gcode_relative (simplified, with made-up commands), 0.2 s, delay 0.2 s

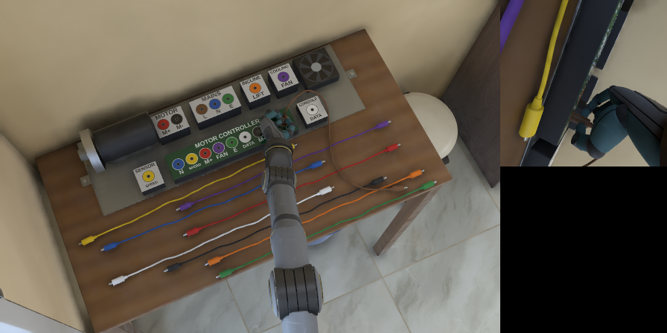R 709 -267 47, 39 -81 -44, 91 41 5, 2, tips 13 29 90, 16 49 92, 5 38 52. Base. Camera 153 65 1424, 32 -14 -94, -41 -91 -1

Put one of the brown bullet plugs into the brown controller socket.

G91 G1 X-5.8 Y10.5 Z24.2 A1.6 B0.3 C0.0 S9.0
M100 (thumb) -0.1 -5.4 1.2
M100 (index) -1.3 5.9 -0.5
M100 (middle) 0.0 -1.0 2.1
